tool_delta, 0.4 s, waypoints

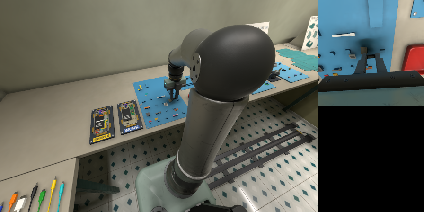R 89 447 449, 4 99 -13, 94 0 34, 21. Camera 485, 0 76 65, 100 0 0

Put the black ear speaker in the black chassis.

R531362488499508501496
